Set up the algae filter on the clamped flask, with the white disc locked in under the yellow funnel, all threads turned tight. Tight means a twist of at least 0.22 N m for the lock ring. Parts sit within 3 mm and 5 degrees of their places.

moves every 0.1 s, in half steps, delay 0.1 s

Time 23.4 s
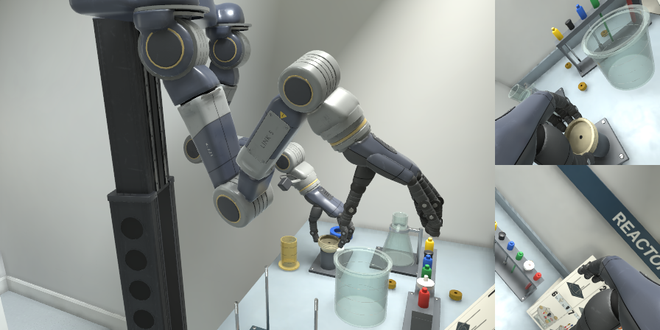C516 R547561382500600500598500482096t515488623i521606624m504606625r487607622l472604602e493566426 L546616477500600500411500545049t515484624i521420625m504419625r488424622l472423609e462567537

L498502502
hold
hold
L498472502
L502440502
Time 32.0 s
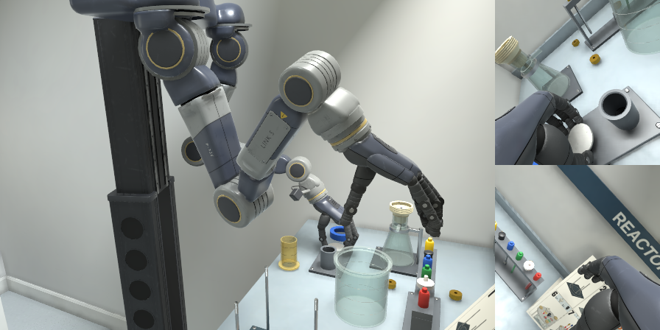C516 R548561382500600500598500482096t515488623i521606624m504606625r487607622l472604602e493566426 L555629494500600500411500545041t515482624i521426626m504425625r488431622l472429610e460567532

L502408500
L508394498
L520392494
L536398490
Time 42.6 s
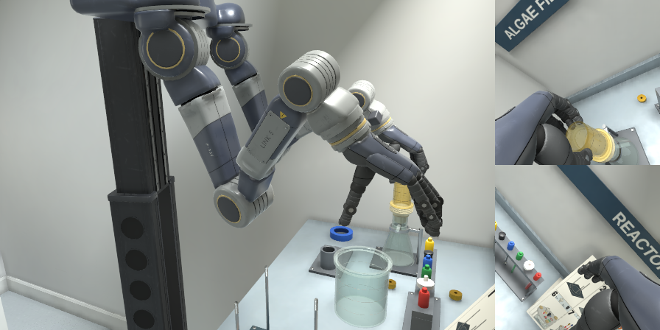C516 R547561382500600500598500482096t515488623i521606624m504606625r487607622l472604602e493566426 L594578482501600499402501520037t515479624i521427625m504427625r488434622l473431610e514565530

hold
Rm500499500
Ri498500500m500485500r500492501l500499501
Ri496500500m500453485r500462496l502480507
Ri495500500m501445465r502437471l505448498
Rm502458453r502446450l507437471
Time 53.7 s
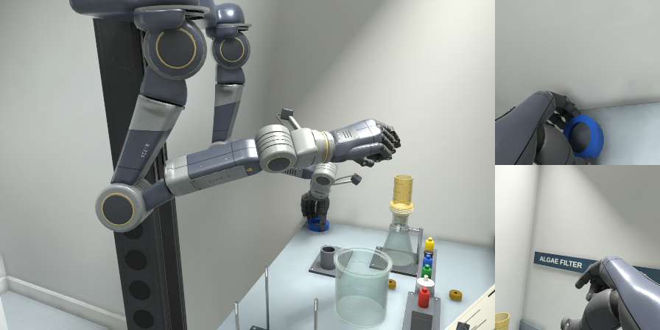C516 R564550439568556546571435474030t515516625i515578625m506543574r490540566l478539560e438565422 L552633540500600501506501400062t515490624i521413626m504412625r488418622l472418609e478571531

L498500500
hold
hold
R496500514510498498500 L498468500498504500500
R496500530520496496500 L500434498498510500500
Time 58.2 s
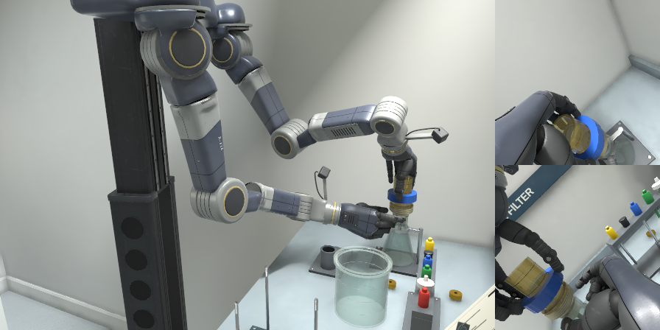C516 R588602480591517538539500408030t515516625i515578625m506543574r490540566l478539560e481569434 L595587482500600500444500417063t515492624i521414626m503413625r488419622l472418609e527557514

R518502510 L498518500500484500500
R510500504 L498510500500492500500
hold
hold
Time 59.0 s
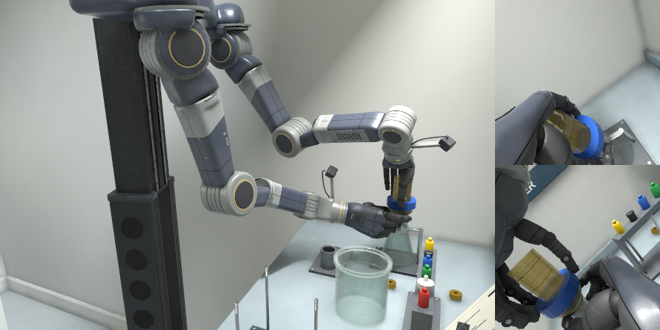C516 R592603481591519538538500408024t515520625i515574626m506543574r490540565l478539560e486568438 L595591482500600500455500411063t515491624i521414626m504413625r488419622l472418609e528555511

Rt501509498i501496498m500500499r500501499l501500499
Rt501515496i501490497m500500497r500500497l501500497
Rt502516496i502487497
Rt502516497i502486497m500500497r500500497l501501497
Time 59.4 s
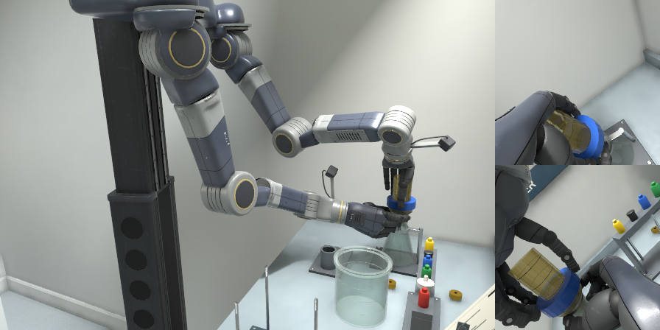C516 R592603482591519538538500408021t515522624i515572625m506544573r490540564l479539558e486567438 L595591482500600500455500411063t515491624i521414626m504413625r488419622l472418609e528556512

Rm500500497r500500497l501501497
Rt501515497i501486497m500500497
Rm500500497r500501497l500500498
L498500500500504500500
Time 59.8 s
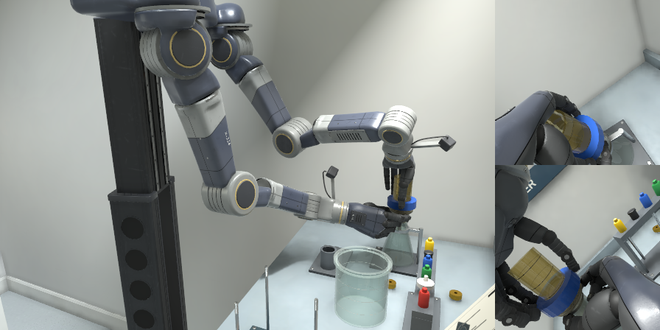C516 R593603482591518539539500408020t515522624i516572625m506544569r490540560l479540555e486568438 L595591482500600500455500411063t515491625i521414626m504413625r488419622l472418609e528556512

Rm500500497r500501498l500500498 L498500500500530500500e492512526
L496500498500560500500
Rm500500497r500501498l500501498 L496500498498584500500
L496500500498600500500
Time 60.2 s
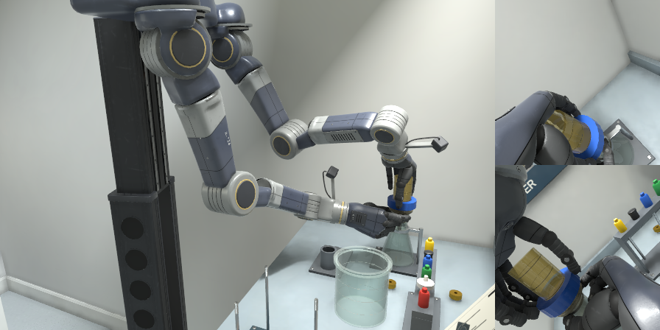C516 R593603482590518539539500408020t515522624i515571625m506544566r490541558l479540553e486567438 L595591482500600500436500423063t515491625i521414626m504413625r488419622l472418609e525559517

L494500500500608500500
Rm500501499r500502499l500501499 L494502498500610500500
L496502500500608500500
L496500500500606500500
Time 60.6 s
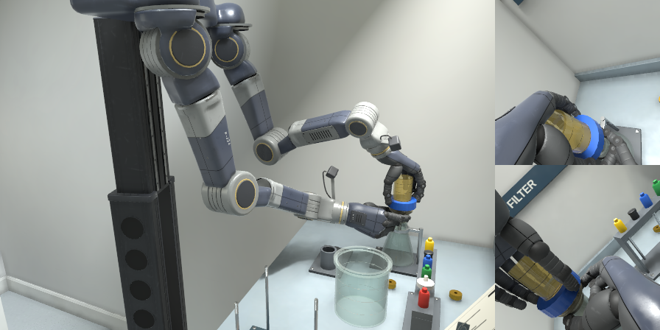C516 R593603482591518539539500408020t515522624i515571625m506544564r490542556l478541551e486567438 L594591481500600500400500491063t516491625i521414625m504413625r488419622l472418609e513566530

L496500500500604500500e504498536
L496502502500604500500
L498500502500606500500
L498500502500610500500
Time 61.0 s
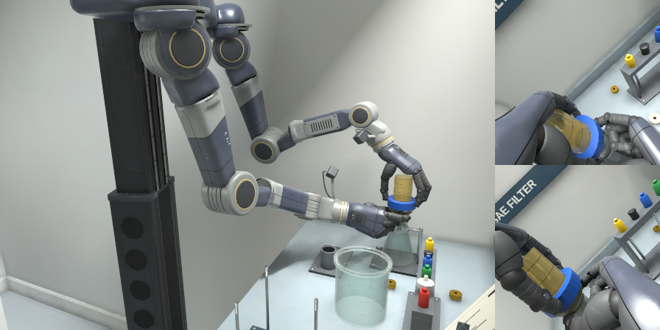C516 R593603482591518539539500408021t515522624i515571625m506545563r490543556l478541551e486568438 L594592482500600500424500565063t516491625i521414625m504413625r488419622l472418609e513566537

L498500502500610500500
L498500502500610500500
L498500500500612500500
L500500500500610502500
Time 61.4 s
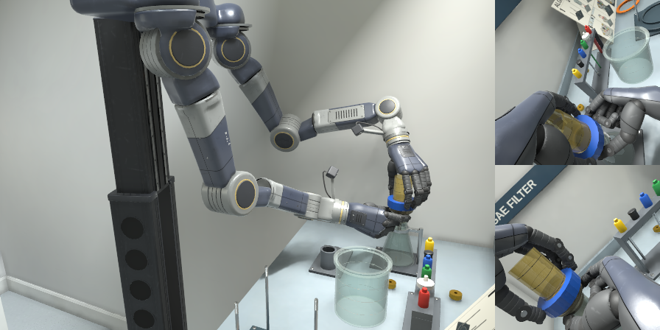C516 R593603482591518538539500408021t515522624i515571625m506545563r490543556l478541551e486568438 L594592483501600500495500600063t516491625i521414625m504413625r488419622l472418609e529557542

L500500500500598502500
L500500498500580500500t498486499i500509500r500501499
L498498498502548500500t499494500i500504500m500502500r500501500
L496498498502514500500t500501500i500499500m500499500r500499500
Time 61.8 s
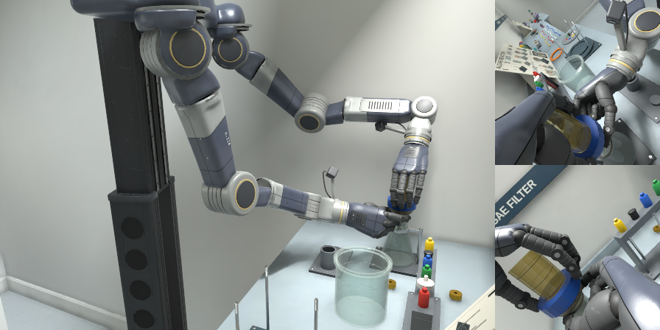C516 R593603482591518539539500408021t515522624i515571625m506545563r490543556l478541551e486568438 L594592483500600499562501578063t516491625i521414625m504413625r488419622l472418609e545541535

L496498498502476500500t500502500i500498500m500498500r500498500l500498500
L496498498500446500500t500503500i500497500m500497500r500496500l500496500
L496498498500420500500t500503500i500496500m500496500r500495500l500495500
L496498498500402500500t500508500i499493500m500494500r500488500l500488498e424568538
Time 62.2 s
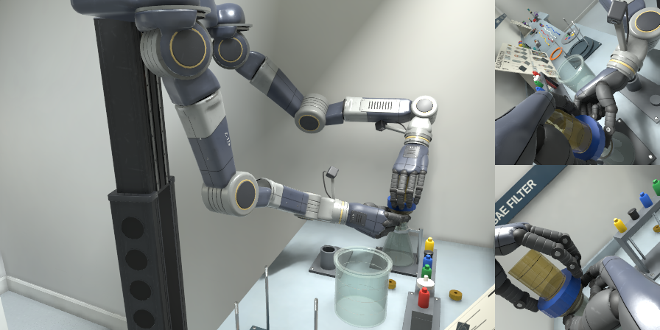C516 R593603482591518539539500408021t515522624i515571625m506545563r490543556l478541551e486568438 L594592483501600500552500586068t516494625i521411626m504411625r488417622l472416609e543545537

L496498498500394500500i500496500m500496500
L496498496500392500500t499504500i500498500
L498498494500392500500
L498498494500392500500
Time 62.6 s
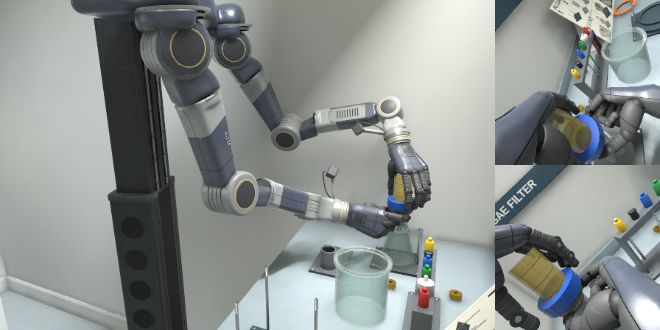C516 R593603482591518539539500408021t515522624i515571625m506545563r490543556l478541551e486568438 L594592483500600500477500597081t516502625i521406626m504406625r488406622l472405607e524559542

L498498494500394500500
L498500494500398500500
L500500496500398500500
L502500496502398500500
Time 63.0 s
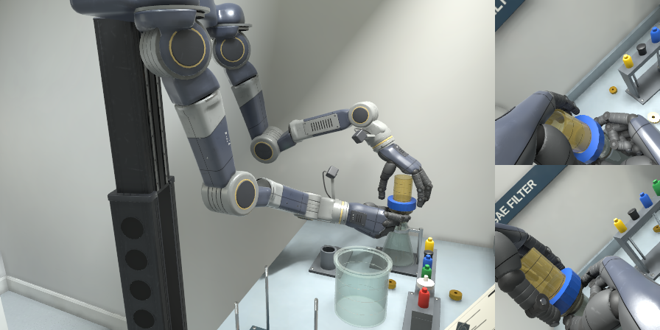C516 R593603482591518539539500408021t515522624i515571625m506545563r490543556l478541551e486567438 L594591482500600500414500551080t515501625i521406626m504406625r488405622l472404607e511567536

L502500496502396500500
L502500498502394500500
L502500498502392500500
L500498498502392502500e568460438
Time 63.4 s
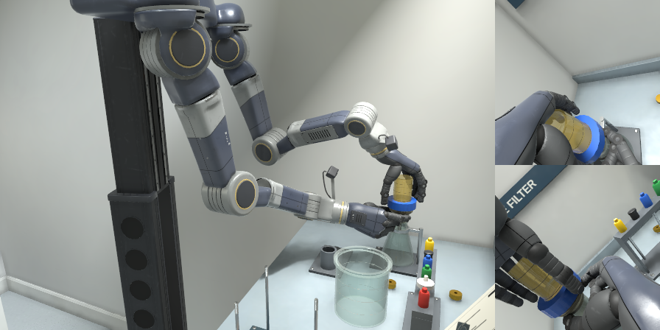C516 R593603482591518539539500408021t515522624i515571625m506545563r490543556l478541551e486567438 L594592482500600499403500476080t515501625i521406626m504406625r488405622l472404607e515565528

L500498498502402502500
L500496500502416500500m500501501r500501500l500498499
L498498498500444500500t500492500i500508500m500510501r500509500l500505502
L498498498500474500500t500489500i500511500m500512500r500512500l500507503
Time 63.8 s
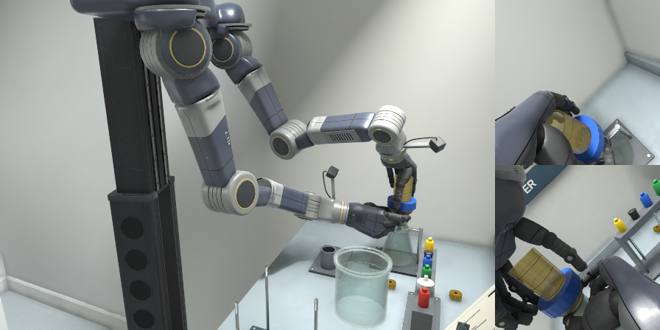C516 R593603482591518539539500408021t515522624i515571625m506545563r490543556l478541551e486567438 L595592482500600500444500417080t515501625i521406626m504406625r488405622l472404606e526557515

L496500500500508500500t500490500i500511500m500510500r500510500l500509503
L496500498500544500500t500502500i500498500m500499500r500503500l501506501
L496502498500576502500t500496500i500501500m500500499
L496502498500598502500t500490500i500504500m500502499
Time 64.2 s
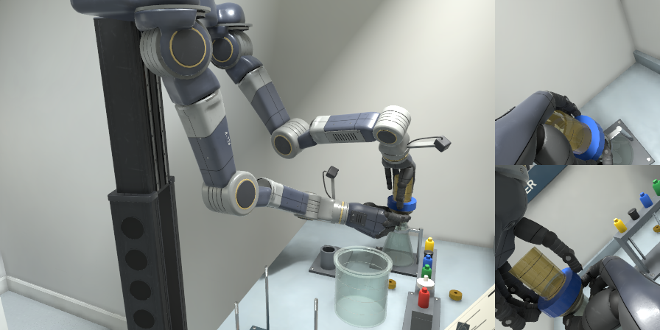C516 R593603482591518539539500408021t515522624i515571625m506545563r490543556l478541551e486567438 L595592482501600500442500419066t515494625i521413626m504413626r488417622l472413610e526558516

Rt500516496 L494500498500608500500t500486500i500507500m500504499
L494500500500610498500t500486499i499509500m501508500r500501500l500501500e444530564
L496500500500608498500i499510500r500503500l500504500
L496498500500606498500t500487499
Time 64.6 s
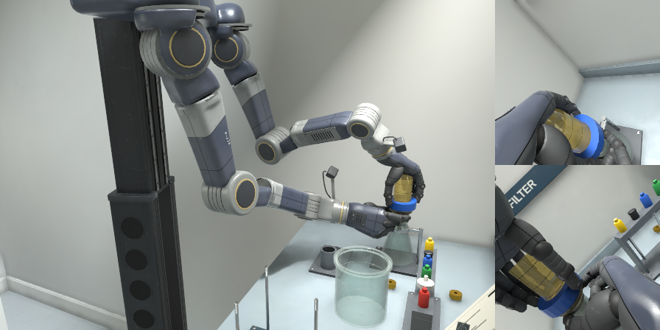C516 R593603482591518539539500408021t515522624i515571625m506545563r490543556l478541551e486567438 L594592482499600500401499483064t516491625i521413626m503412625r488416622l473414609e514565530

L496500500500606500500
L496500500500606500500t500486499
L496498500500606500500
L496500502500608500500
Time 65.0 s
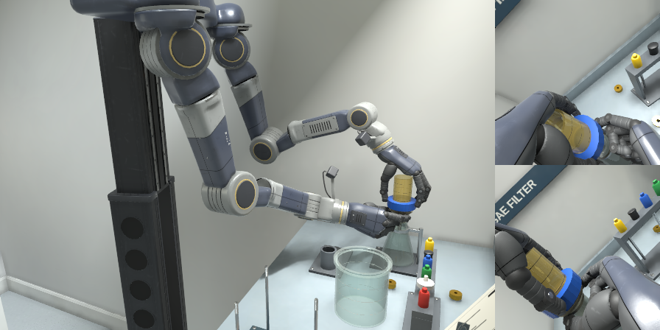C516 R593603482591518539539500408021t514522624i515571625m506545563r490543556l478541551e486567438 L594592482500600500419499559063t516492625i521414626m504413626r488419622l473418609e512566537

L498500502498610500500
L498498502498610500500
L498498500500610500500
L498500500500610500500
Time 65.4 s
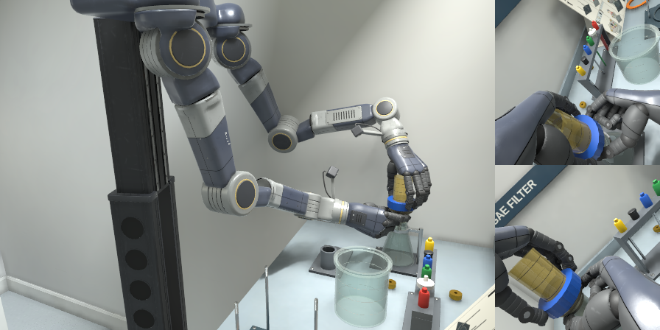C516 R593603482591518539539500408021t514522624i515571625m506545563r490543556l478541551e486567438 L594592483500600500487500599063t516492625i521414626m504413626r488419622l473418609e527558542

L498500500500604500500
L498498500500588500500
L498498498500562500500
L498498498500530500500
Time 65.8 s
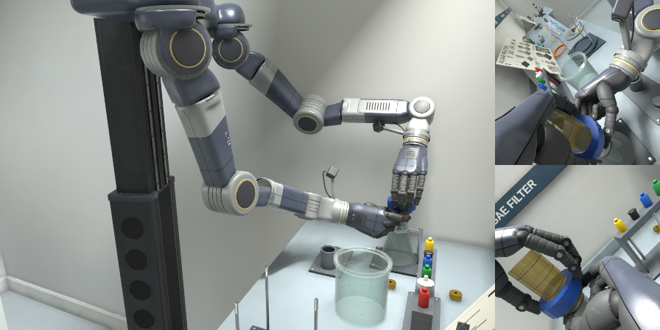C516 R593603482591518539539500408021t514522624i515571625m506545563r490543556l478541551e486567438 L594592483500600500559500581063t516492625i521414626m504413626r488419622l473418609e545542536

hold
Lt498485499i500508500
hold
hold
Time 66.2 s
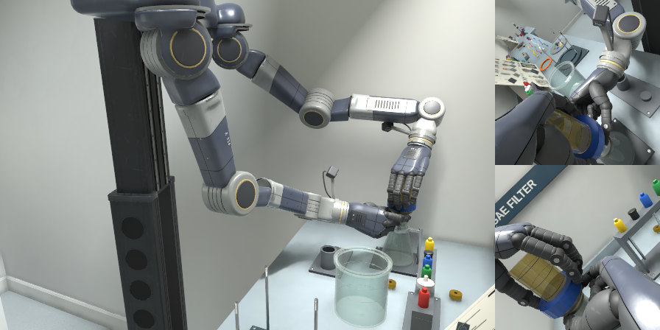C516 R593603482591518539539500408021t514522624i515571625m506545563r490543556l478541551e486568438 L594592483500600500569500573063t516492625i521414626m504414626r488419622l473418609e547539533

hold
hold
L496498496
hold
hold
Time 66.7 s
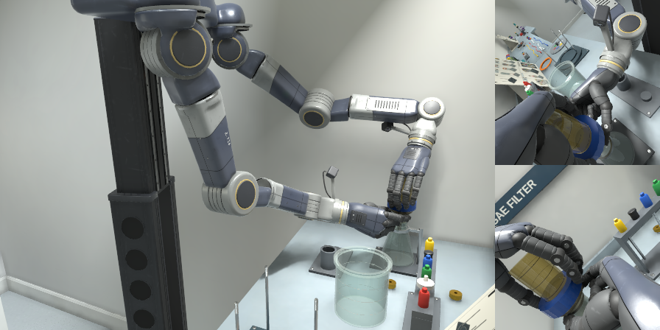C516 R593603482591518539539500408021t514522624i515571625m506545563r490543556l478541551e486568438 L594592483500600500569500573063t516492625i521414626m504414626r488419622l473418609e547539533

L498498498500498500500t499488500i500506500m500505499
L498496498500490500500t499495500i500502500m500502500
L496496498500468500500t500501500i500499500m500499500r500499500l500499500
L496496498500442500500t500502500i500498500m500498500r500498500l500498500e460544540
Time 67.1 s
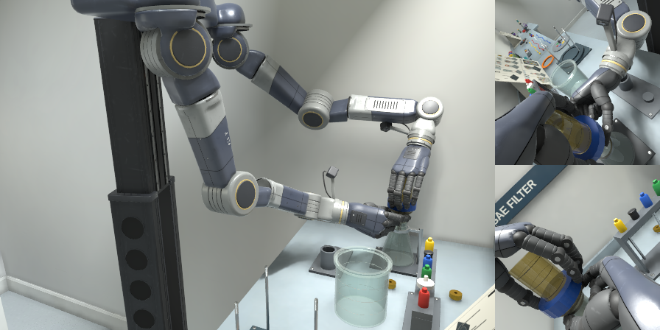C516 R593603482591518539539500408021t514522624i515571625m506545563r490543556l478541551e486568438 L594592483500600500564500577065t515493625i522414626m504414626r488419622l473418609e547540533

L496498498500416500500t501502500i500496500m500496500r500496500l500497500
L496500498500400500500t501503500i500496500m500495500r500495500l500495500
L496498498500392500500t501506500i499494500m500494500r500488500l500491498
L498498496500392500500t500505500
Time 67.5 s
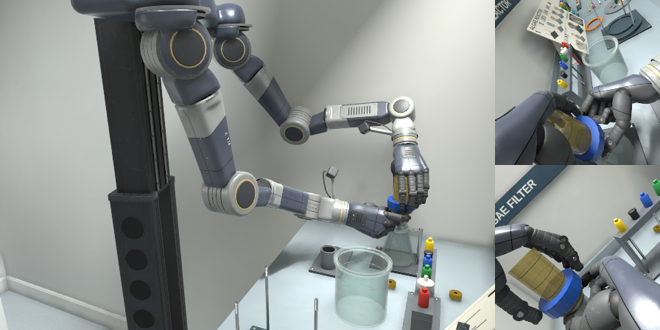C516 R593603482591518539539500408021t514522624i515571625m506545563r490543556l478541551e486568438 L593592482500600500504500600072t516497625i522410626m504409626r488414622l473413609e533553542

L498498494500392500500t499503500
L498498494500392500500
L498498494500394500500
L500500494500398500500
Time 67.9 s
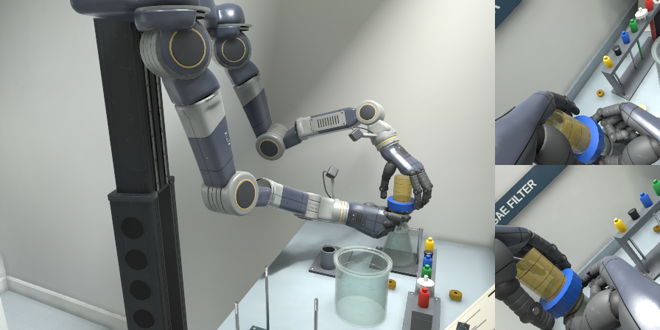C516 R593603482591518539539500408021t514522624i515571625m506545563r490543556l478541551e486568438 L593592482500600500429500571080t515501625i521406626m504406626r488405622l473407607e515564540

L500500496502398500500
L500500496502398500500
L502500496502396500500e534488466
L502500498502394500500
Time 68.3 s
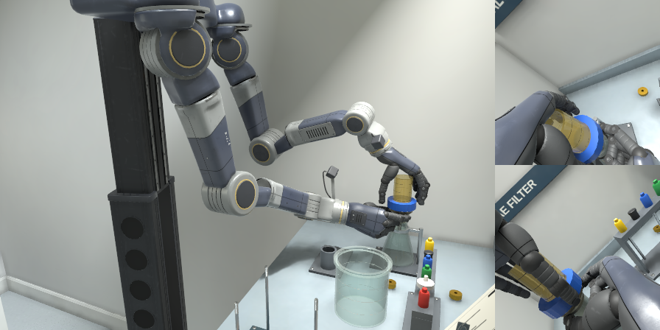C516 R593603482591518539539500408021t514522624i515571625m506545563r490543556l478541551e486568438 L594592481500600499400500502080t515501625i521406626m504406626r488405622l473407607e511567533

L502500498502392500500
L500498498502392500500
L500496498502404500500
L498498498502422502500t500498500m500502500r500502500l500503501
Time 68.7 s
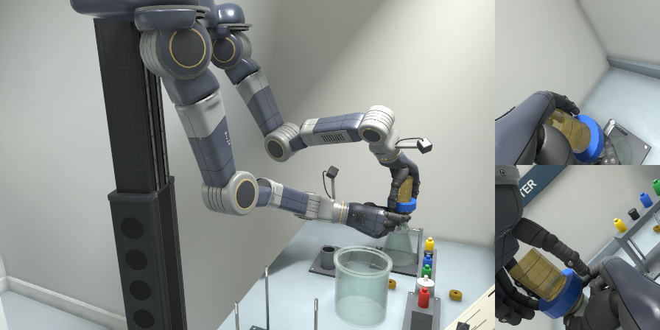C516 R593603482591518539539500408021t514522624i515571625m506545563r490543556l478541551e486567438 L595592481501600499429500429080t515501625i521406626m504406626r488405622l473407607e522561521

L498498500500450502500t500490500i500509500m500510500r500511500l500509502
L498498500500478500500t500489500i500510500m500511500r500512500l500509502
L496500500500516500500t500490500i500509500m500510500r500505500
L496502498500552500500t500501500i500497500m500499499r500501500l500498500
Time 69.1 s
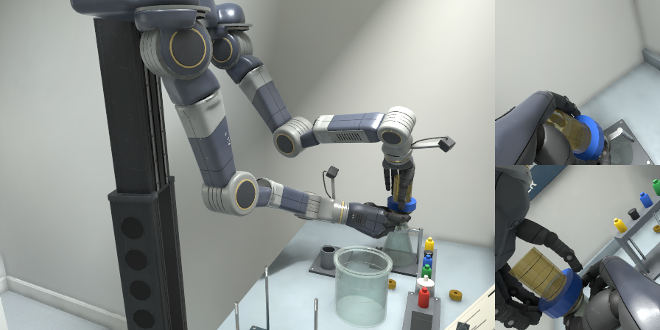C516 R593603482591518539539500408021t514522624i515571625m506545563r490543556l478541551e486567438 L595592482501600500453500412066t515493625i521413626m504413626r488416622l473415609e528556513

L496502496500582500500t500495500i499500500m500500499r500499500e464534562
L494502496500602500500t500488500i500504500m500502499
L494500498500610500500t500487500i500506500m501504500
L494500498500610500500t500486499i500509500m501508500r500502500l500503500
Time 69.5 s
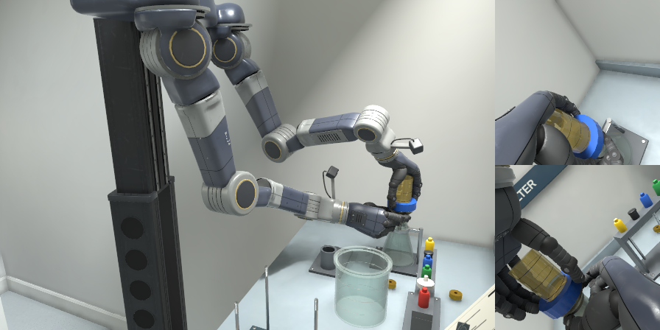C516 R593603482591518539539500408021t514522624i515571625m506545563r490543556l478541551e486567438 L594592481500600499410500457065t515491625i521411626m503411625r488415622l473412609e520562524

L496500500500608500500r500503500l500504500
L496500500500606498500
L496500500500606498500t501486499e496498536
L496500500500604498500
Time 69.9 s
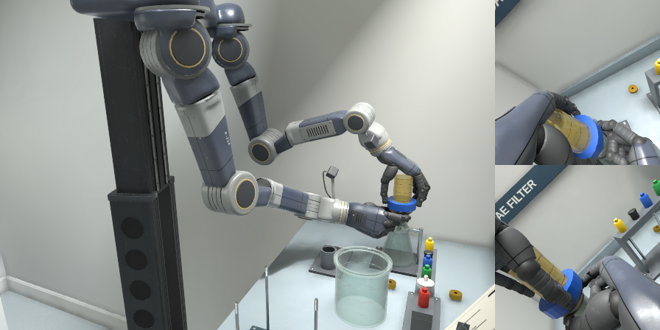C516 R593603482591518539539500408021t514522624i515571625m506545563r490543556l478541551e486567438 L594592482500600500407500536064t515491625i521413626m504412626r488417622l473416609e510567534

L498500500500606500500
L498500500500608500500
L498500500500610500500
L498500500500612500500
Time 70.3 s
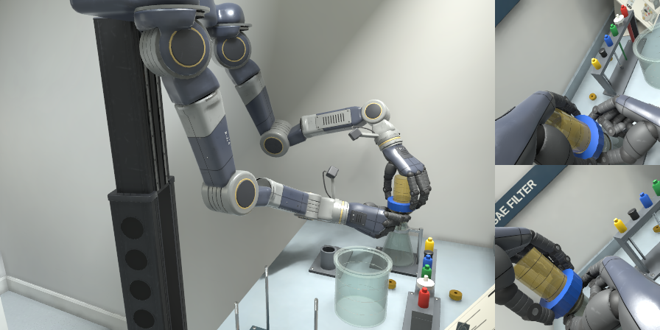C516 R593603482591518538539500408021t514522624i515571625m506545563r490543556l478541551e486567438 L594593482500600500461500592064t516492625i521413626m504413626r488418622l473416609e519562541

L498500498500612500500
L498500498500610500500
L498500498500600502500
L498498498500586502500t498486499i500507500
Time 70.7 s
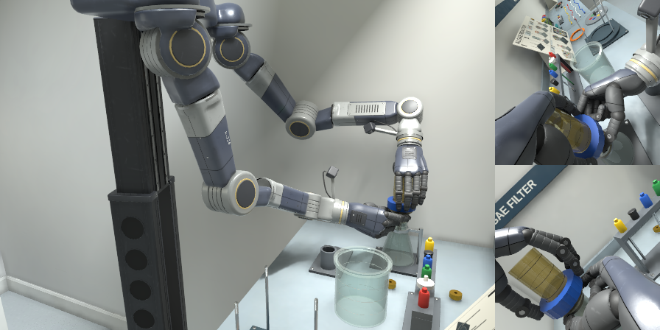C516 R593603482591518538539500408021t514522624i515571625m506545563r490543556l478541551e486567438 L594593483501600500540500591064t517492625i521413626m504413626r488418622l473416609e538549541

L498498496500556500500t499493500i500503500m500503500
L496498496500520500500t500501500i500499500m500499500
L494496496502484500500t500502500i500498500m500498500r500498500l500498500
L494498496502452500500t500502500i500497500m500497500r500496500l500497500
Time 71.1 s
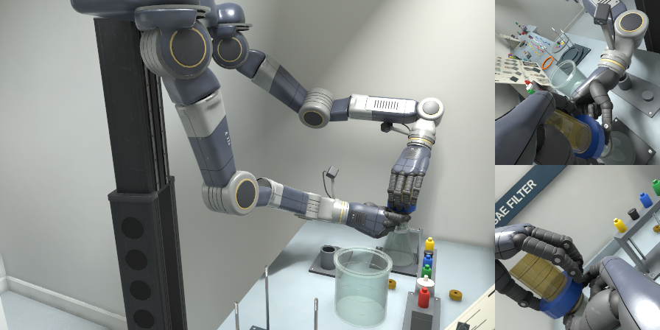C516 R593603482591518539539500408021t514522624i515571625m506545563r490543556l478541551e486567438 L594593483500600499566500575066t517493625i521412626m504412626r488418622l473416609e547539534

L496498498500424500500t500503500i500496500m500496500r500495500l500496500e446556544
L494500498500404502500t500506500i500495500m500494500r500489500l500491498
L494500498500396502500t499506500l500491498
L496498496500394500500t499504500
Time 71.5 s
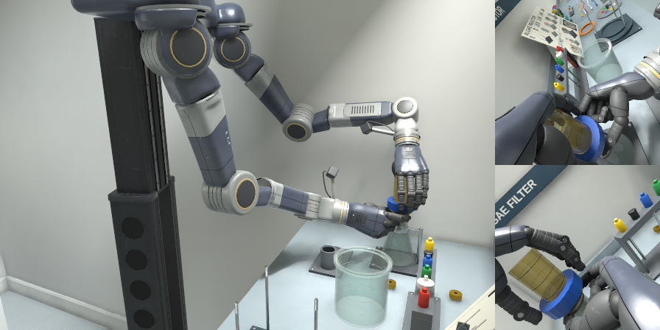C516 R593603482591518539539500408021t514522624i515571625m506545563r490543556l478541551e486567438 L593593482500600500511500599077t517499625i521407626m504407626r488409622l472408608e536551542

L498496494500392500500t499501500
L498498494500392500500
L500498496500394500500
L500498494502396500500
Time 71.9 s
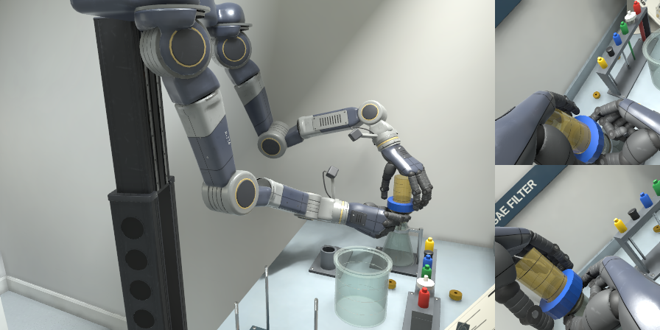C516 R593603482591518539539500408021t514522624i515571625m506545563r490543556l478541551e486567438 L593592482500600500436500577080t516501625i521406626m504405626r488405622l473405607e517563541

L500500494502398500500t499500500
L500500496502398500500
L500500496502396500500
L500500496502394500500e548484460
